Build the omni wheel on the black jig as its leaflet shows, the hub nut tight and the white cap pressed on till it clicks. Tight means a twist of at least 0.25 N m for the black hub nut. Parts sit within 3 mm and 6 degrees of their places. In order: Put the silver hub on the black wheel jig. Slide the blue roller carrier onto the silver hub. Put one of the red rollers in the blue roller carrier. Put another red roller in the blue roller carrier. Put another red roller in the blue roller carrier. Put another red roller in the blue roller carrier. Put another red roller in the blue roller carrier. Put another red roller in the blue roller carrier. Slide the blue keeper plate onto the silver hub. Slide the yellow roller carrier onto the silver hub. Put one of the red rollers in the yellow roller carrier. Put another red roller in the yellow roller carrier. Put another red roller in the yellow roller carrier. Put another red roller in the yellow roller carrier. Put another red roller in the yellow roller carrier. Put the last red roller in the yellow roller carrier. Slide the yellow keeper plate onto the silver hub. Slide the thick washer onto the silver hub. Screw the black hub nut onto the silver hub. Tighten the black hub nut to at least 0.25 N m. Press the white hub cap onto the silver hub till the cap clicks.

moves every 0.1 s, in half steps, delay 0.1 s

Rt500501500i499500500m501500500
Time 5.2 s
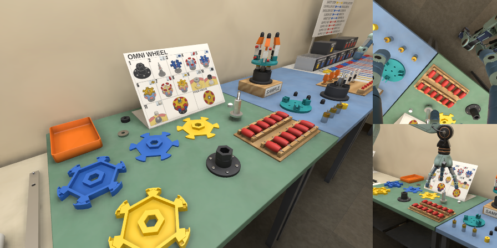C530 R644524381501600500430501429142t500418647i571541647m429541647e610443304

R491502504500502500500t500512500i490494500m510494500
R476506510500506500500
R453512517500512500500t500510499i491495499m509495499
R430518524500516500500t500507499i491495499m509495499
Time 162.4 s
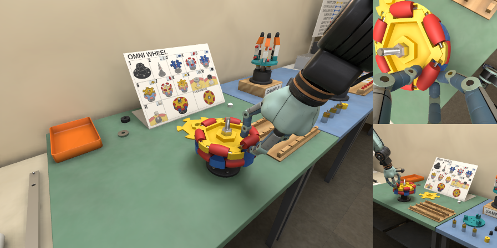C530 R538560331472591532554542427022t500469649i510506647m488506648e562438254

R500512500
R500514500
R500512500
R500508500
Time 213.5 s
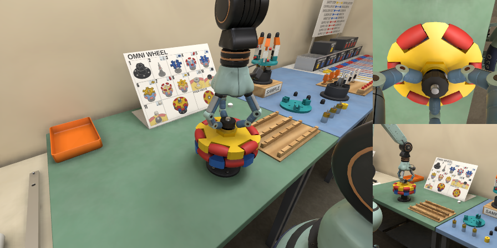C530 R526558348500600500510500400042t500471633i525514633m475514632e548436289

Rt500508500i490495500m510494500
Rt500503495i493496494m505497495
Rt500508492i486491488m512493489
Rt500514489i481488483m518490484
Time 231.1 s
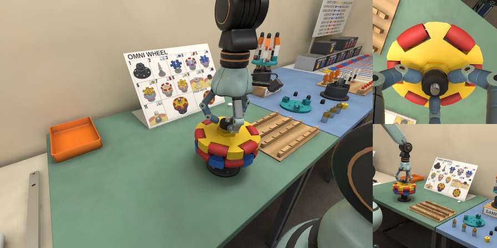C530 R525559348500600500420500440042t500471633i525514633m475514632e548436289

hold
Rt500513500i490494500m510495501
hold
Rt500511500i490494500m510495500
Rt500502496i494496495m505496495
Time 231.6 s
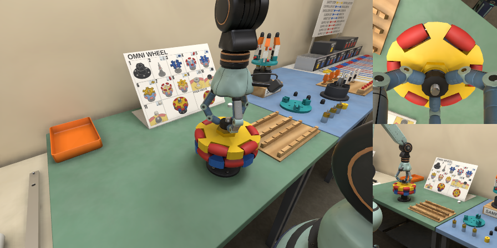C530 R525558348500600500420500440032t500477634i521512634m479512634e548436289

Rt500508492i486492488m513492488
Rt500512489i481489483m518489483
R500500500500526500500i482490486m517490486
R500498500500572500500t500513492m517491488
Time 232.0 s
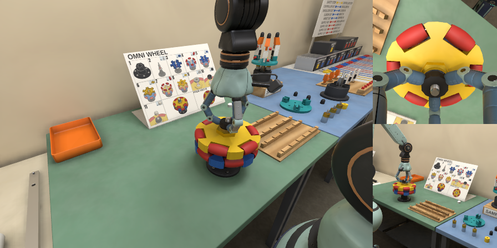C530 R525559348500600500420500440031t500476632i520512632m480511632e548436289

R500498500500604500500
R500498500500616500500i483490487
R500498500500618500500
R500498500500618500500
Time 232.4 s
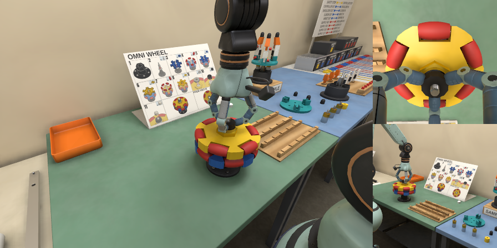C530 R525559348500600500400500504031t500476632i520512632m480511632e548436289

R500498500500620500500
R499498498500620500500
R499498498500618500500
R500498500500618500500
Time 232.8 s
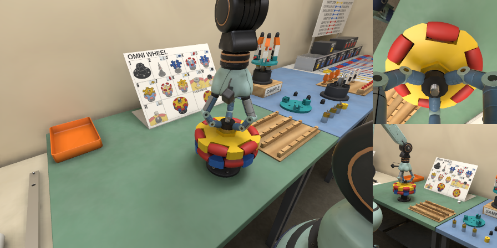C530 R526559348500600500440500580031t500476632i521511632m480511632e548436289

R498498501500620500500
R498498501500618500500
R498498501500600500500
R498498501500580500500
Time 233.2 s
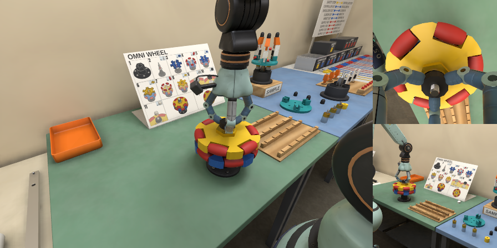C530 R526559348500600500523500597031t500476632i520511632m480511632e548436289

R498498501500564500500
R498498501500558500500
R498498501500558500500
R498498501500560500500
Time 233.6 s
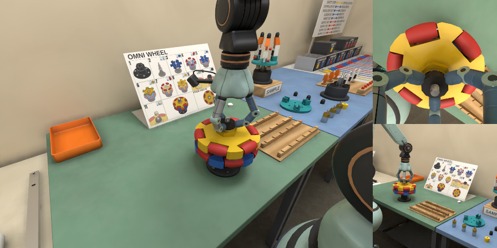C530 R526559348500600500569500572031t500476632i521511632m480511632e548436289

R498498501500560500500
R499498503500558500500
R499498503499560498500i482490487m515489489
R499498503499560498500
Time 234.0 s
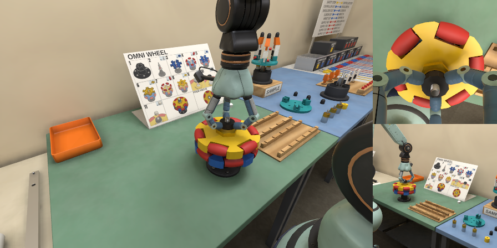C530 R526559348499600500593501536031t500476632i522511632m481512632e548436289

R499500503502552499500
R500500504502540499500
R500500504500526500500i479492486m512488489
hold
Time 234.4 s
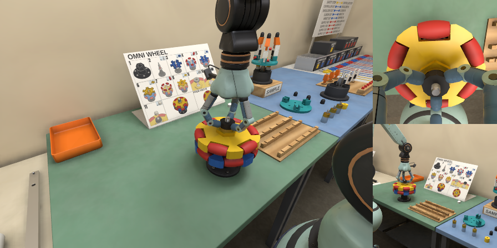C530 R526559348500600500600500497031t500476632i524509632m483512631e548436289

hold
hold
R499498503502478499500
R499498503502454499500
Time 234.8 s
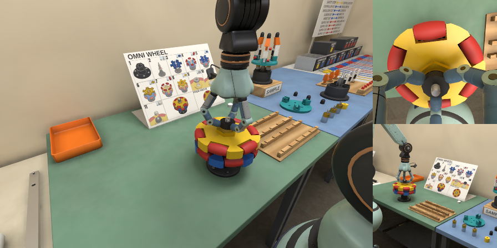C530 R526559348500600500600500495031t500476632i523509632m482512631e548436289

R499498503500456500500i481493487m514487489
R499500503500468500500m517489488
R500500500500482500500
hold
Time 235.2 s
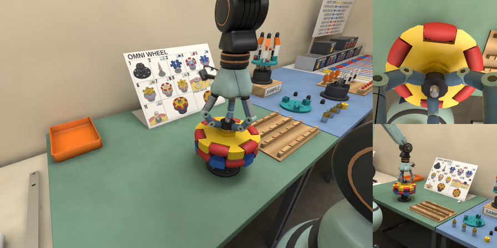C530 R526559348500600500597500522031t500477632i519512632m477509632e548436290

Ri484489488m519492488
hold
Rt500510494i488491491m515494492
R500498500t500503498i495497497m506498497
R500496500t500499500i501501500m499500500
R498486501t500498500i502501500m498501500
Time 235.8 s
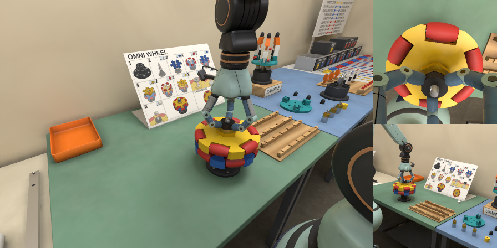C530 R526559348500600500597500525031t500476632i519513632m477508632e548436290

R498474501
R502454504500496500500
R504442516500490500500i501500500m501501500
R514460555500464500500m502502500
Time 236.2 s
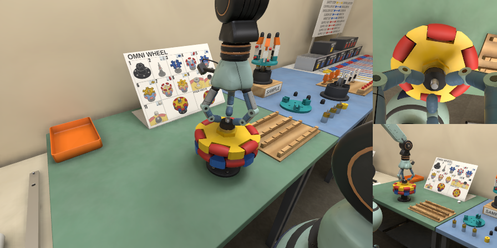C530 R526553349500600500597500526035t500474632i521514632m475509632e549436285

R526486595500438500500i501500500m502503500
R531502619500426500500
R533504623500422500500
R534504620502420499500
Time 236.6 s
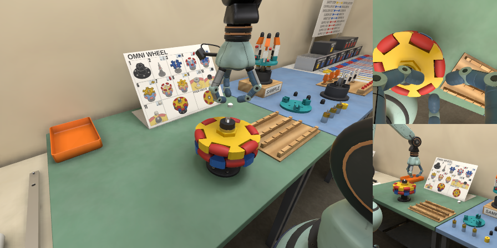C530 R530548366500600500579501561036t500474632i522514632m477512632e546438296

R533504623502420499500m500501501
R533504625503420501500
R533506625503420501500
R533506623502420499500
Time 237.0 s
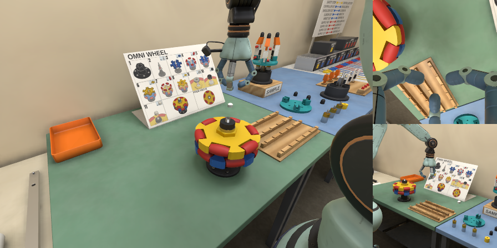C530 R537548393499600499531501595036t500474632i522514632m477513633e544444317

R533504625502418499500
R533504625503420501500
R533506625503420501500
R531516619504422500500
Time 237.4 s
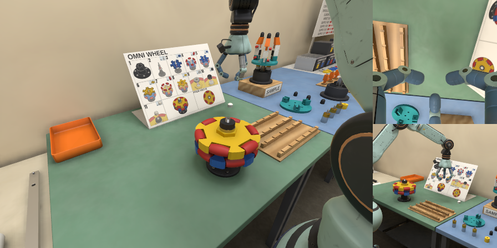C530 R545549420500600499471501596036t500474632i522514632m477513633e546457339

R529532613504426500500
R523564588502442499500
R517596562502460499500
R507606534503480501500
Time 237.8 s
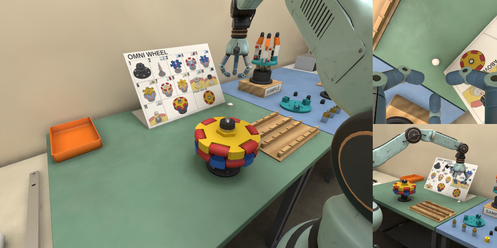C530 R551556443500600499427501568036t500474632i522514632m477513633e551477358

R500600511
R498576501502498499500
R499550498
R500524500
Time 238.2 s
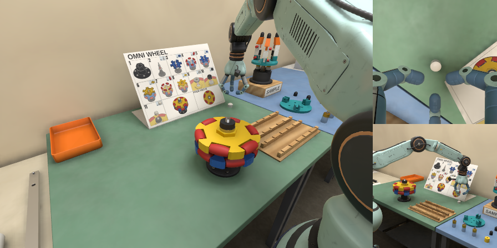C530 R552576447500600499421500561036t500474632i522514632m477513633e551488364

R499510498
hold
hold
R499516503
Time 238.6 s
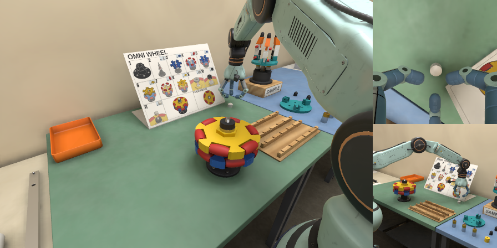C530 R552580447500600500421500561036t500474632i522514632m477513633e551489365

R499534503
R498544501502500499500
R498544501
R498540501
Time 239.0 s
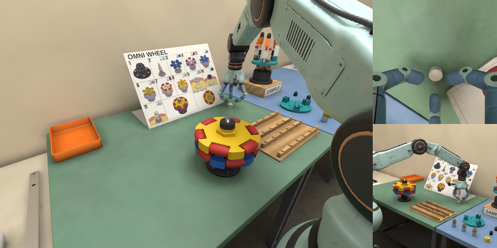C530 R551585447500600500421500561036t500474632i522514632m477513633e551492366

R500528500
R500514500
hold
hold
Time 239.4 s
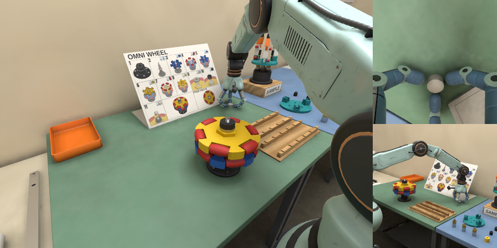C530 R551592447500600500421500561036t500474632i522514632m477513633e551495367

hold
Rt500505501i497497501m505497500
hold
Rt500504500i496497500
Rt500503500i495497500m505497500
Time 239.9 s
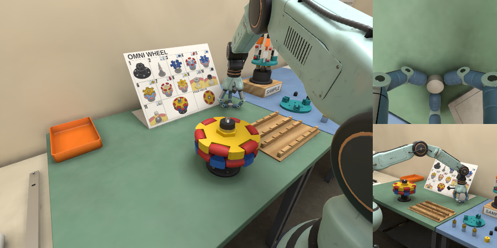C530 R551592447500600501421500561028t500479633i520511633m481511633e551495367

Rt500503500i495497500m505497500
Rt500503500i495497500m505497500
Rt500499499i499499499m501499499
Rt500504497i493496495m507496495
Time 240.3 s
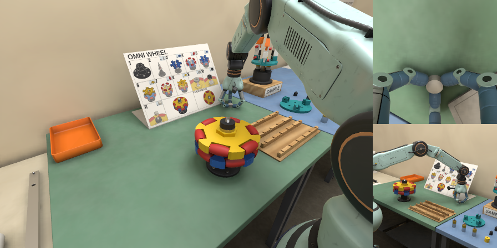C530 R551592447500600501421500561021t500481633i516509634m485509634e551495367

Rt500509493i487493489m513492489
Rt500513492i483491486m517490486
Ri484491488m516491488
hold
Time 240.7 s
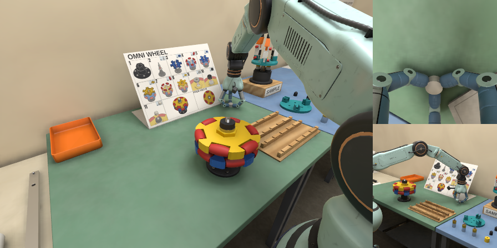C530 R551592447500600501421500561018t500482631i514508631m486508632e551495367

hold
R500482500
R499464498
R496448484
R490442465
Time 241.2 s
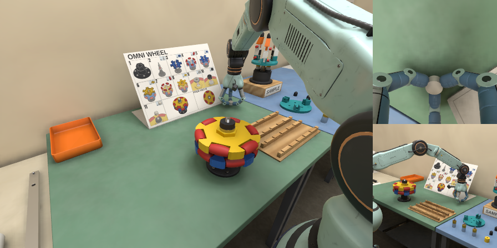C530 R551587447500600501421500561018t500482631i514508631m486508632e550490365

R481446432
R474456405499500498500
R470458389
R471460387499500498500
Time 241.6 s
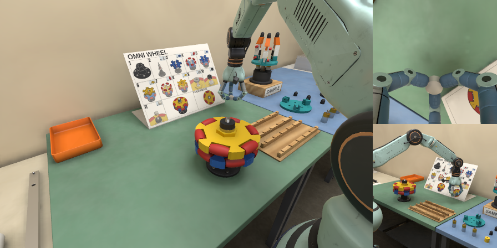C530 R548577434501600501421500561018t500482631i514508631m486508632e547474356

R472460388
R470460389
R470460389499500498500
R469460387
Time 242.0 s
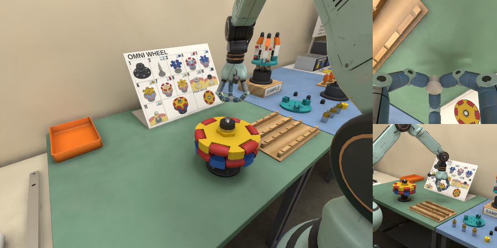C530 R541569409501600502421500561018t500482631i514508631m486508632e543456337

R469460387497500499500
R470460389497500499500
R469460387
R469460387497500499500
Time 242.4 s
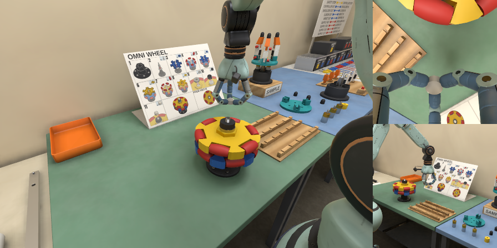C530 R535560385503600503421500561018t500482631i514508631m486508632e542444316

R469460387
R469460387499500498500
R473464397i485491490
R476474415497500499500
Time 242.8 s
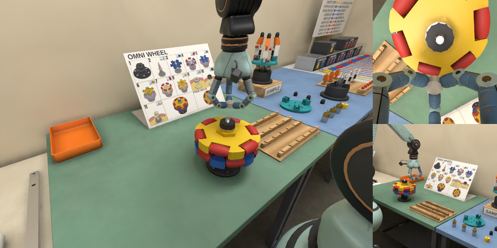C530 R528552361504600504421501561018t500482631i514508631m486508632e547437292

R485500448
R495522483
R497520499
hold
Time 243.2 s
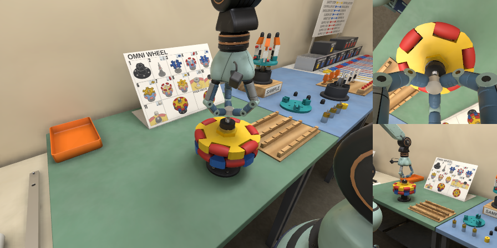C530 R525551348504600503421501561018t500482632i514508631m486508632e551436283

hold
hold
R501504502
R501510502498500501500
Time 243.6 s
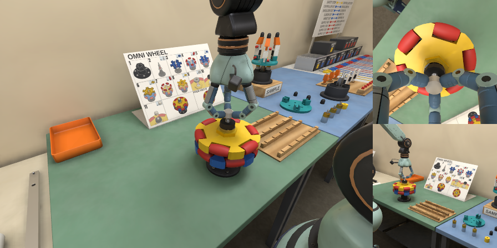C530 R525552348504600503421502561018t500482632i514508631m486508632e550436284

R503514501
R500514500
R500514500
R500514500
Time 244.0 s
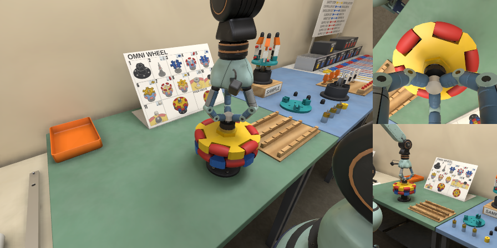C530 R526554349504600502421502561018t500482632i514508631m486508632e549436286

R500512500
R500514500
R500514500
hold
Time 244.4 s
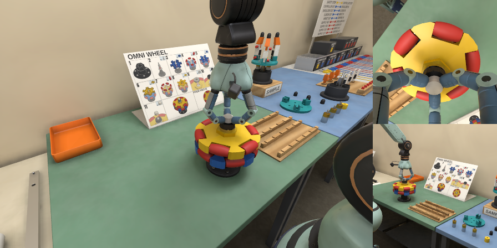C530 R525556349504600502421502561018t500482631i515508631m486508631e549436287

R500510500i484491489
R500506500
R500500500
R500494500
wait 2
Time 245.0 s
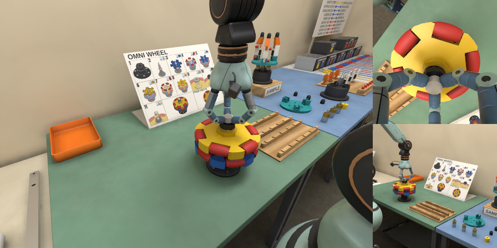C530 R525555349504600502421502561018t500482632i515508632m486508632e549436287

hold
R500494500t500506496i491495494m509495494
R500492500t500499500i499500500m501500500
R500484500t500498500i502501500m498501500
R500470500t500496499i503502499m497502499
R500448500t500493501i507504499m493504499
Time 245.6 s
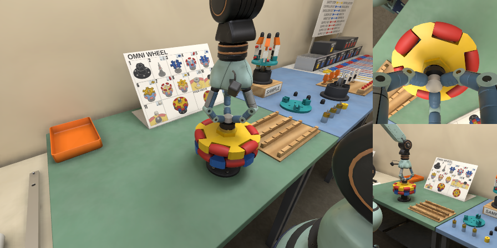C530 R525554349504600502421502561021t500480632i516509633m485509633e550436286

R500426500t500495500m493504500
R500414500t500497501i504503501m495503501
R500412500
R500428500
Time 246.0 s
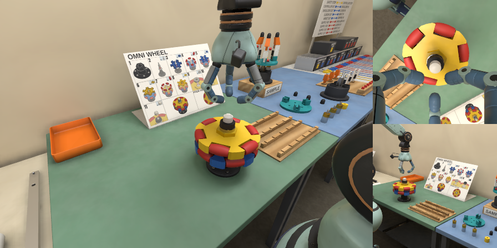C530 R526539349504600502421501561035t500474632i522512632m478512632e554436277

R500452500
R501474502
hold
hold
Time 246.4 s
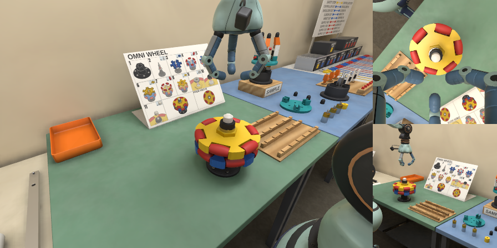C530 R526527348504600502421502561036t500474633i522513633m478513632e556436272

hold
hold
hold
hold
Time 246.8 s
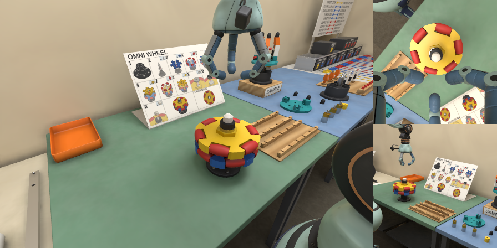C530 R526527349504600502421502561036t500474633i522513633m478513632e555436272

hold
hold
hold
hold
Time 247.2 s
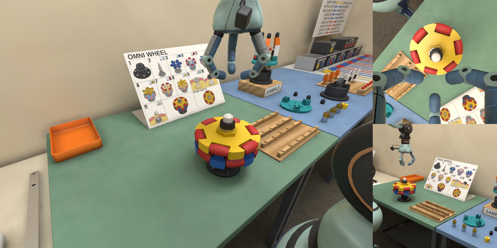C530 R526527349504600502421502561036t500474633i522513633m478513632e555436272

done
